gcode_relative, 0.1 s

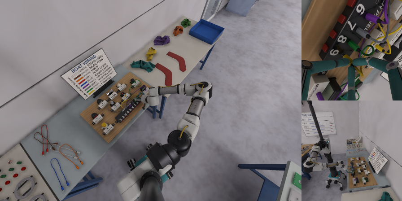R 576 -277 65, 70 15 -70, 66 22 72, 7, tips 0 -12 198, 8 4 198, -8 4 198. Base. Camera 31 -48 1104, 38 -27 -89, -59 -81 0

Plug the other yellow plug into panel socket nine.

G91 G1 X-0.3 Y-0.4 Z-2.2 A0.0 B0.0 C0.0 S0.1
